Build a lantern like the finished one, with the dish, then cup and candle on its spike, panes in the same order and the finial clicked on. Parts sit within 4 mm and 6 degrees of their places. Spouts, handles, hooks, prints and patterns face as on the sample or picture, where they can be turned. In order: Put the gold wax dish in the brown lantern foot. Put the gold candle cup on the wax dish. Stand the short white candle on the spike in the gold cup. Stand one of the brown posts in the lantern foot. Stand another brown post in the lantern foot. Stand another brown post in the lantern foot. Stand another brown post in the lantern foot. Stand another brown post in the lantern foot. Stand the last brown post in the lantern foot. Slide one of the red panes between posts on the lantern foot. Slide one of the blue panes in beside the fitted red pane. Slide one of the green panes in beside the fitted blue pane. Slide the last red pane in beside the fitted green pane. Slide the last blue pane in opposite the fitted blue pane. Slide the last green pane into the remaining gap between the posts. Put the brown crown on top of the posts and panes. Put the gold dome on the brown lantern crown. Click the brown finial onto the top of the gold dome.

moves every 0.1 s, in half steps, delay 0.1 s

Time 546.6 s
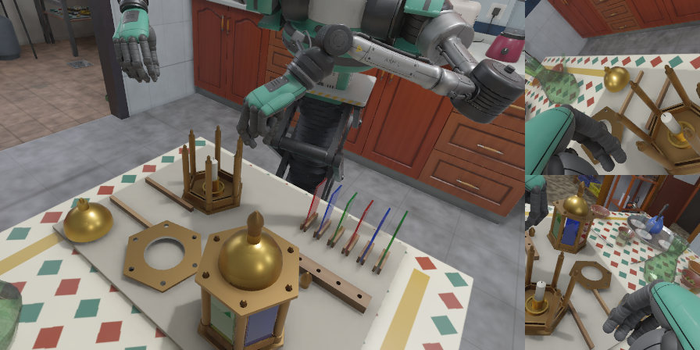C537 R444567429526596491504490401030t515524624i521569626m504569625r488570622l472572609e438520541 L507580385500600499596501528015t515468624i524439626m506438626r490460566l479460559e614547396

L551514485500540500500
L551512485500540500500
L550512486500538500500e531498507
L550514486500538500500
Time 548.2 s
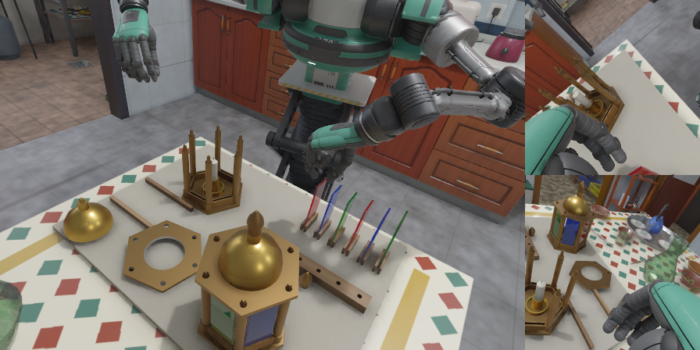C537 R444567429526596491504490401030t515524624i521569626m504569625r488570622l472572609e438520541 L539591375500600500581500441015t515468624i524439626m506438626r490460566l479461560e629551400

Lt500499500i500501500m500501500
Lt500495499i500503499m500503499r500500499l500500499
Lt500498500i500503500m500503500r500500501l500501500
Lt500498499m500502499r500499500
Lt500494498i499503499m500503498r500499499l500500499
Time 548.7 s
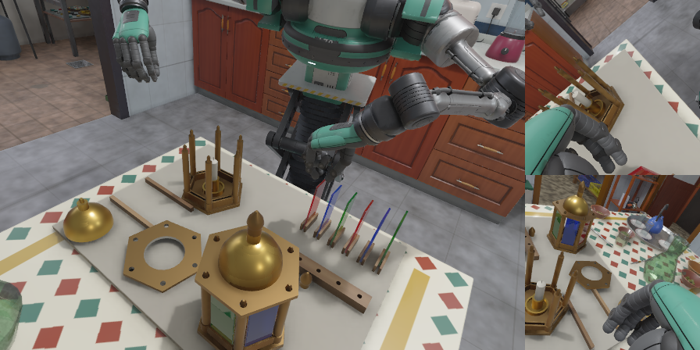C537 R444567429526596491504490401030t515524624i521569626m504569625r488570622l472572609e438520541 L539591375500600500581500442009t515465624i524441625m506441625r490460566l478461559e629551400

Lt499500500i500501500m500501500r499500500l501500500
L500506500t500497499i500502499m500502499r500500499l501500499
L500516500t501494498i500504499m500504499r500500497l501500497
L500526500501498498500t500502501i500499500m500499501r500500501l500500501
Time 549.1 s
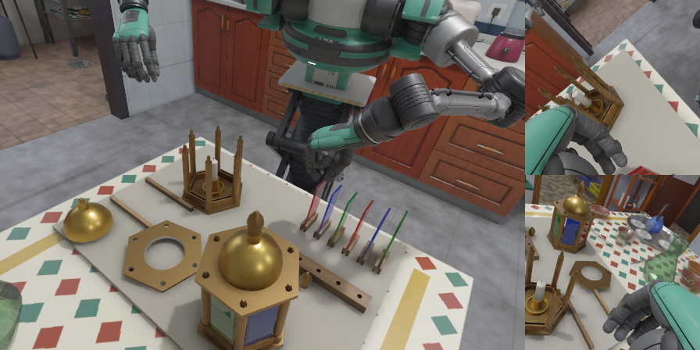C537 R444567429526596491504490401030t515524624i521569626m504569625r488570622l472572609e438520541 L539592375500600500581500442004t515462623i523444625m506443624r490460565l479461559e629551400

L500530500
L499522502r500500502l500500502
L500510500
L502502501e501494498
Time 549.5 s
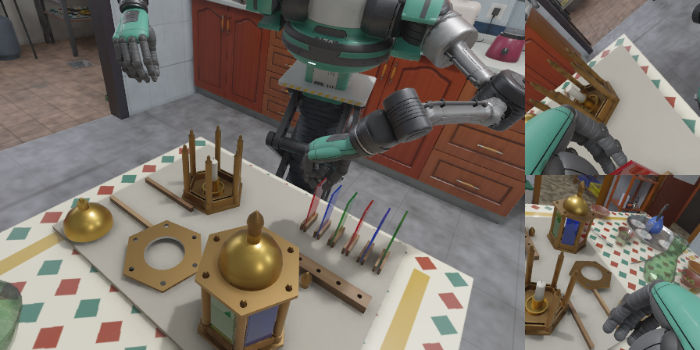C537 R444567429526596491504490401030t515524624i521569626m504569625r488570622l472572609e438520541 L539597375501600500582500442008t515464624i524442625m506442625r490460566l479461560e628553401

hold
hold
hold
Lt500496500i500504500m500505500
hold
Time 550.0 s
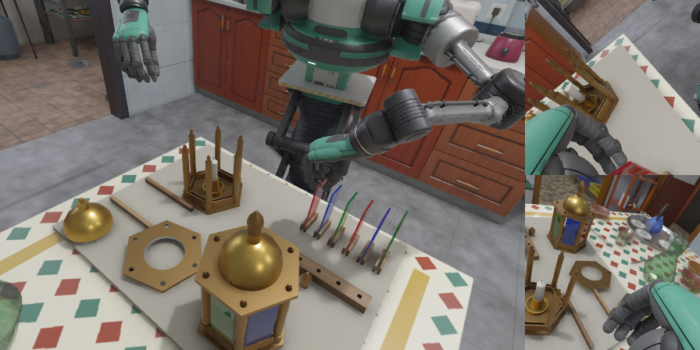C537 R444567429526596491504490401030t515524624i521569626m504569625r488570622l472572609e438520541 L539597376501600500582500442006t515464624i524443625m506443625r490460566l479461560e629552401

Lt500496500i500504500m500505500
Lt500501500i500504500m500501499
L500500500t500499500i500501500m500502499
Lt501492497i499502499m500504498r500500499l500500499
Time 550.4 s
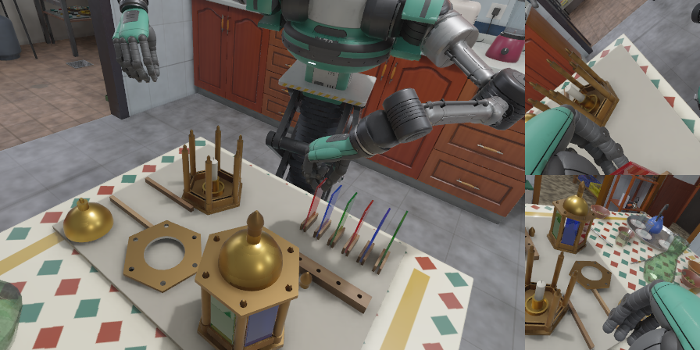C537 R444567429526596491504490401030t515524624i521569626m504569625r488570622l472572609e438520541 L539597376501600500582500442002t515463625i524447626m506446625r490460566l479461560e629552401

Lt502484495i499504498m499507497r500500497l501500497
Lt502482493i498506497m499508496
L500492500r500500497l501499497
L500478500i498507497m499509496r500500497l501500497
L500456500t502485494l500500498
